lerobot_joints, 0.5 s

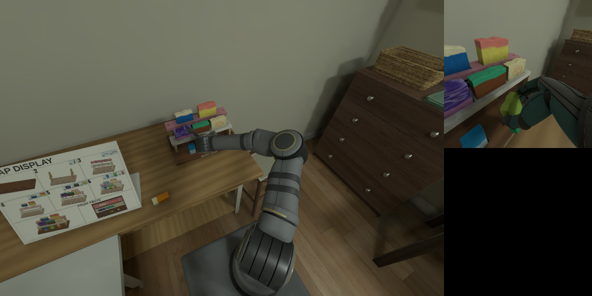R joints 52 71 66 101 50 -60 -26, 625 -65 88, 57 23 -79, 34 -94 -2, 40, tips 13 13 104, 20 66 105, 5 66 105. Torso joints 584. Base. Camera 12 126 735, 61 -28 -74, -41 -91 0
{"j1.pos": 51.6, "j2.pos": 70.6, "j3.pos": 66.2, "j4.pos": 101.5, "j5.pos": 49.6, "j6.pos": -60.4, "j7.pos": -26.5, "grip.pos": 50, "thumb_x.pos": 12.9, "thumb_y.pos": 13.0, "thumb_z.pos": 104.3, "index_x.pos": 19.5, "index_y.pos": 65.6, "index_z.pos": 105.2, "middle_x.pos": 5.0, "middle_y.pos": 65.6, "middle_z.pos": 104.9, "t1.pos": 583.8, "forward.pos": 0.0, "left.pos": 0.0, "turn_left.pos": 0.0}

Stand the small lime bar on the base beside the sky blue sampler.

{"j1.pos": 43.6, "j2.pos": 78.9, "j3.pos": 64.5, "j4.pos": 92.9, "j5.pos": 40.6, "j6.pos": -72.7, "j7.pos": -3.9, "grip.pos": 31, "thumb_x.pos": 13.9, "thumb_y.pos": 28.5, "thumb_z.pos": 101.5, "index_x.pos": 18.9, "index_y.pos": 57.5, "index_z.pos": 104.2, "middle_x.pos": 4.7, "middle_y.pos": 58.7, "middle_z.pos": 103.1, "t1.pos": 584.1, "forward.pos": -0.1, "left.pos": 0.0, "turn_left.pos": 0.0}
